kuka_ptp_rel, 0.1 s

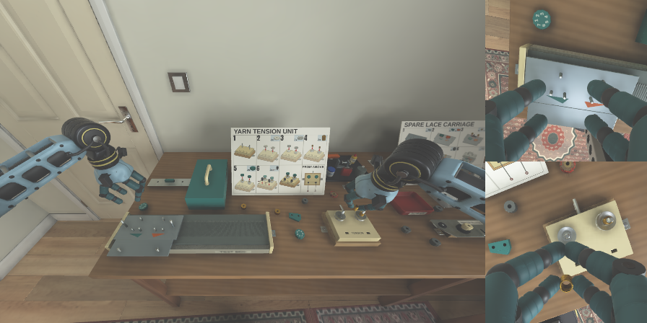R joints 58 82 -52 124 -105 88 -30, 440 -352 183, 28 -10 -96, -35 -94 -1, 0, tips 19 -7 130, 19 6 130, -19 13 132, -19 -13 132. L joints 68 68 -58 101 -96 102 -50, 464 358 184, 0 0 -100, 17 -99 0, 36, tips 19 26 131, 19 -26 131, -19 -26 131, -19 26 131. Torso joints 681. Base. Head 0 40. Camera 138 -1 596, 76 0 -65, 0 -100 0

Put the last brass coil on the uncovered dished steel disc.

R: PTP_REL {A1 -1.13, A2 0.88, A3 -0.69, A4 1.04, A5 -0.71, A6 -1.60, A7 0.71}
L: PTP_REL {A1 0.26, A2 -1.17, A3 -0.29, A4 -3.03, A5 -0.97, A6 -0.17, A7 -2.02}
L: GRIP(36.1)
